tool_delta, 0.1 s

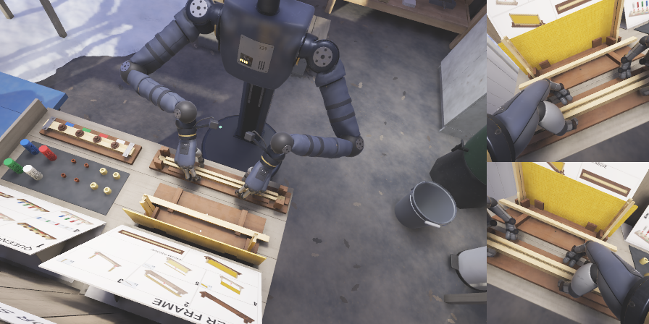R -67 910 435, 33 94 -11, -30 -1 -95, 37, tips 15 21 124, 24 73 125, 6 72 125, -10 41 65, -21 39 59. L 88 910 385, -33 94 10, 31 1 95, 38, tips 15 -20 124, 24 -73 125, 7 -73 125, -10 -40 65, -22 -40 58. Base. Camera 938, 9 88 47, 99 -10 0

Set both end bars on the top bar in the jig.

R502500494500500500501t500499500i500499500m500500500r500500500l500500501 L502500494500500500499t500500500i500501500m500500500r500500500l501500502 B500500500
